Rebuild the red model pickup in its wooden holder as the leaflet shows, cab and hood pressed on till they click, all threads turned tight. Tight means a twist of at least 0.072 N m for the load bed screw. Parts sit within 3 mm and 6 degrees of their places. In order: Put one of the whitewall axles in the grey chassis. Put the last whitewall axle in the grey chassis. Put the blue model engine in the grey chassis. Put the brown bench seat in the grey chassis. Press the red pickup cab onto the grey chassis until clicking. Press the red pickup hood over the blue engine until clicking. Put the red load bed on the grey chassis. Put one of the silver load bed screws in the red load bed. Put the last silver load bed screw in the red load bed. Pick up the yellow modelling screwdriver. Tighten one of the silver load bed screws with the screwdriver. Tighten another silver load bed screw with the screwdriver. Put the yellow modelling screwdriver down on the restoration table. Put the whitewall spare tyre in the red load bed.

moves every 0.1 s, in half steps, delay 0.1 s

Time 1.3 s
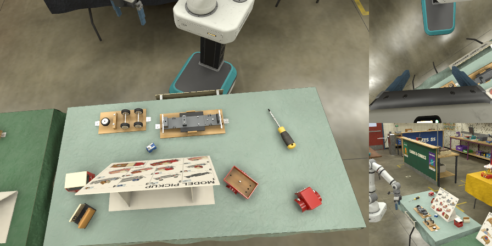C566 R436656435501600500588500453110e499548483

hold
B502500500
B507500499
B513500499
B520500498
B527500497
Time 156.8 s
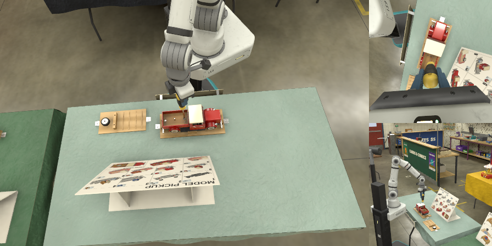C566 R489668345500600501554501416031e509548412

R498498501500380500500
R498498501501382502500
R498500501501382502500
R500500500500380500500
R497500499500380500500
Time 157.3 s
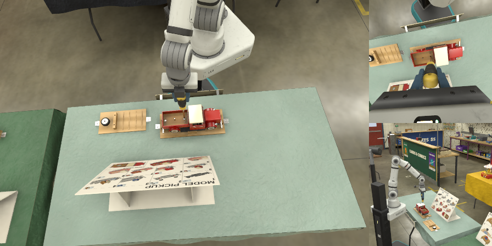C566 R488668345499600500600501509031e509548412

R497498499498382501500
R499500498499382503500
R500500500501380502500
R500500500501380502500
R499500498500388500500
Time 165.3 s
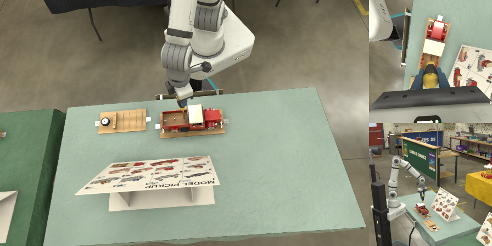C566 R488669345500600501529501404031e509548411

R501508497499618498500
R501508497497618499500
R501508497497616499500
R499508498497616499500
R499508498499616498500
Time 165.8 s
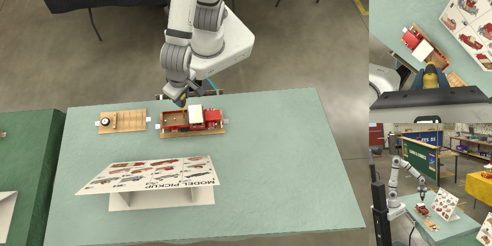C566 R489669344501600501431501428031e509548411

R499508498499618498500
R499508498500610500500
R499508498498570501500
hold
R500500500
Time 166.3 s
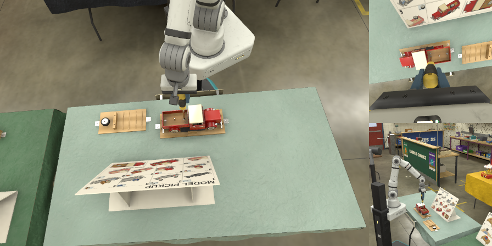C566 R488669344501600500400501503031e509548411

R500494500498492501500
R502492499500452500500
R502494499500408500500
R500498500500386500500
R501500502500382500500
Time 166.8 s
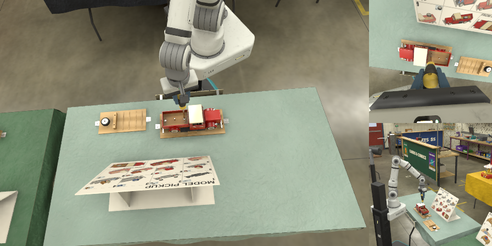C566 R489668344501600500408501460031e509548412

R501500502501382502500
R501500502501382502500
R500500500500382500500
R498498501500380500500
R499498503500380500500
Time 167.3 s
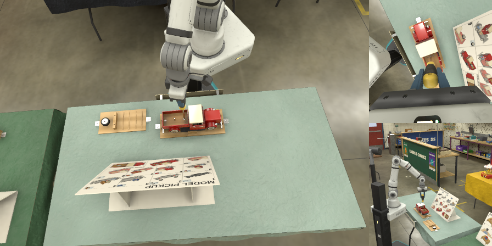C566 R489668344500600501492501400031e509548412

R501500502500382500500
R500500500501382502500
R498500501501380502500
R498500501501380502500
R498498501500382500500
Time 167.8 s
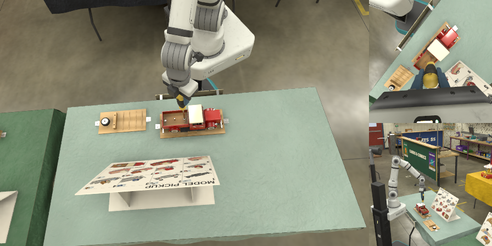C566 R488668345499600501579501438031e509548412

R497498499500382500500
R497500499501380502500
R500500500501380502500
R500500500501382502500
R499498498500382500500
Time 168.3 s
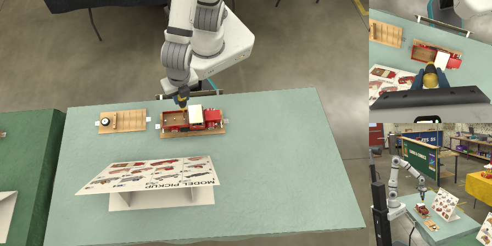C566 R488668345499600500591501541031e509548412

R497498499500380500500
R499500498500380500500
R500502500501390502500
R500506500500430500500
R500512500500480500500
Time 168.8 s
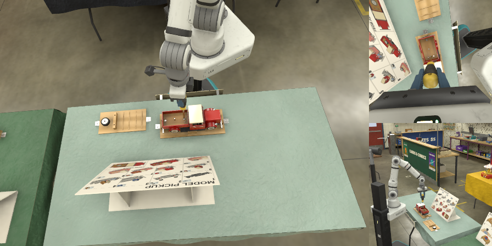C566 R488668344499600499501501600031e509548412

R500510500500544500500
R501508502500592500500
R501508502500616500500
R501508502500620500500
R500508500500620500500
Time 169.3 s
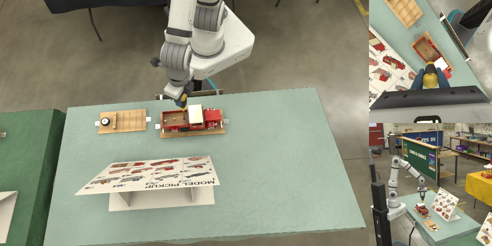C566 R488669345499600499549501587031e509548412

R500508500499622498500
R501508502499622498500
R503508501499622498500
R502508499500620500500
R502508499499620498500
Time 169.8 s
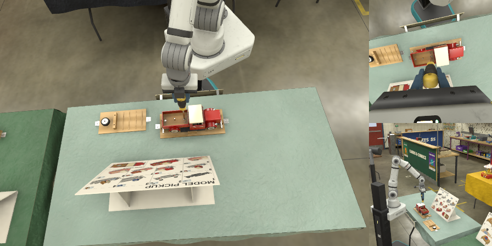C566 R488669345499600500599501486031e509548412

R502508499499622498500
R502508499499622498500
R502508499499622498500
R502508499499622498500
R501508497497622499500
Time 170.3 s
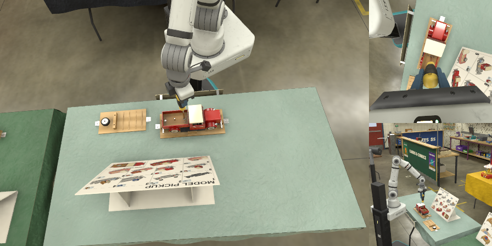C566 R488669345500600501534501406031e509548411

R501508497499620498500
R499508498499620498500
R499508498497622499500
R499508498498622501500
R499508498500622500500
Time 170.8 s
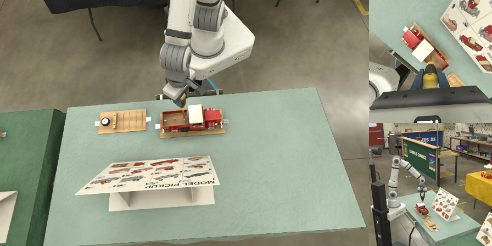C566 R488669344501600501433501426031e509548411

R499508498500622500500
R499508498498614501500
R500508500498572501500
R500508500498528501500
hold
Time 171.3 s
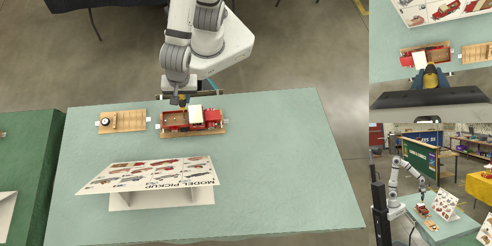C566 R488669344501600500400501502031e509548411

hold
R499500498500502500500
R499492498500494500500
R500488500500454500500
R501488502498408501500
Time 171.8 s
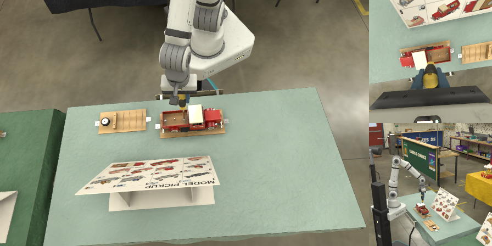C566 R488668344501600500400501498031e509548411

R503490501500386500500
R503490501500382500500
R503490501500382500500
R502490504501380502500
R501492502501380502500
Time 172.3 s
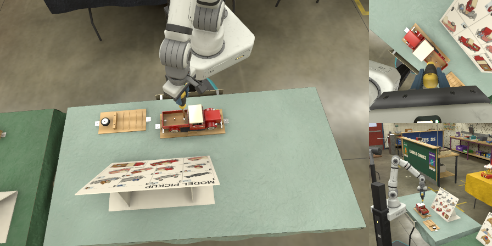C566 R489666344501600500451501413031e510548413

R500492500500382500500
R500492500502382499500
R501492502501380502500
R501494502501380502500
R501496502500382500500
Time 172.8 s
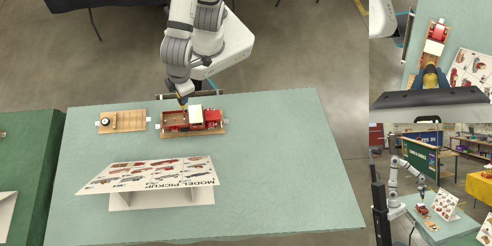C566 R489664345499600501555501416031e510548415

R500498500500382500500
R500500500501380502500
R500500500501380502500
R500500500501380502500
R498500501500382500500
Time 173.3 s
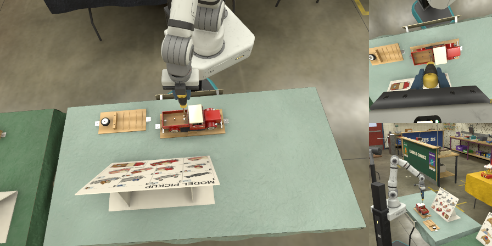C566 R489663345499600500600501509031e511548416

R500500500500382500500
R499500498500380500500
R501498497501380502500
R502498499501382502500
R502498499500390500500
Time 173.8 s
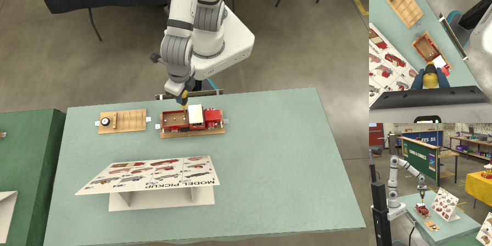C566 R489663344499600500538501593031e510548416

R500500500500428500500
hold
hold
hold
R496514500498512501500
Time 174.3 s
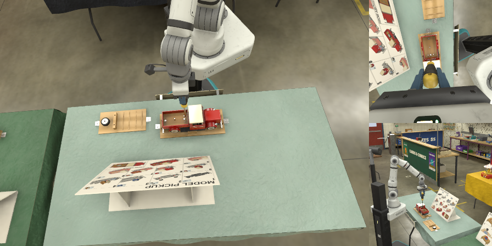C566 R489663344500600499496501600031e511548416

R491530500498520501500
R492532501500516500500
R496524500500514500500
R500512500500548500500
R501506502500588500500
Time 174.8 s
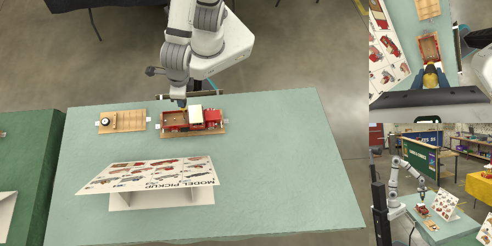C566 R488669344499600499512501599031e509548412

R501506502499610498500
R501506502499614498500
R501506502499614498500
R502506499500614500500
R502506499500616500500
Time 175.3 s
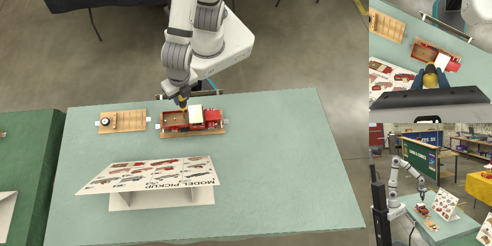C566 R488669345499600500590501544031e509548412

R500506500499616498500
R500506500499614498500
R502506499499614498500
R502506499500614500500
R502506499499616498500
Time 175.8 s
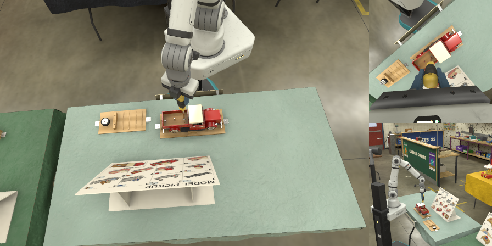C566 R488669345499600501589501454031e509548411

R502506499499616498500
R502506499499614498500
R502506499499614498500
R502506499499614498500
R499506498499616498500
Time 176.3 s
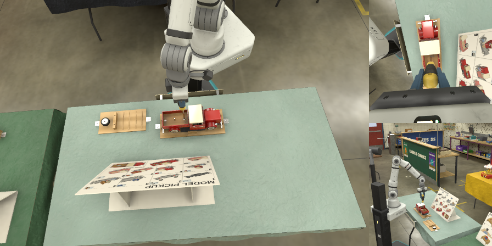C566 R489669345500600501495501400031e509548411

R499506498499616498500
R499506498499616498500
R499506498500612500500
R502506499500592500500
R500506500500568500500
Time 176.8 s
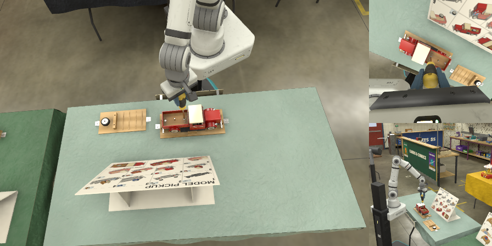C566 R488669344501600500417501444031e509548411

R500506500500548500500
R500506500500532500500
R500506500500518500500
R500506500500510500500
hold
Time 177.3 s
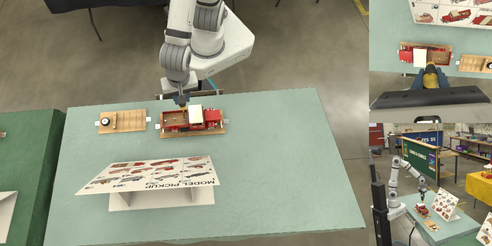C566 R488669344501600500403501478031e509548411

hold
R500506500500496500500
R500504500500490500500
R500498500500488500500
R500494500
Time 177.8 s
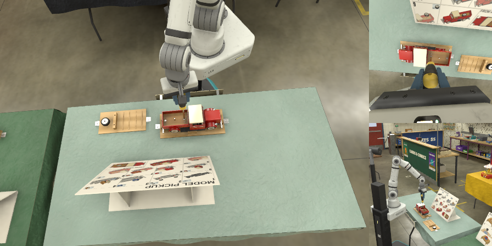C566 R488669344501600500403501474031e509548411

R500488500500496500500
R500486500
R500490500
hold
hold
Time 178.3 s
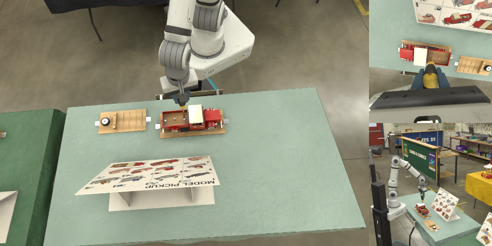C566 R488667344501600500404501471031e509548413

hold
R500472500500500500509
R503442501500498500500
R511414504500490500500
R522400505503478501500
R541400508505460502500
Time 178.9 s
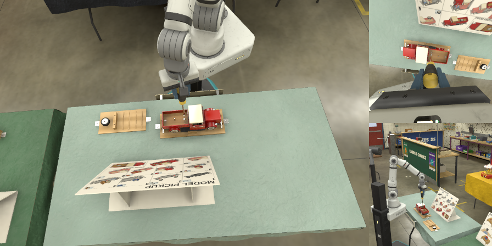C566 R489656344501600500405501469031e512547420

R560408511507442501500
R578428513508426499500
R588448515510416498500
R592470516512410497500
R592482516512410497500
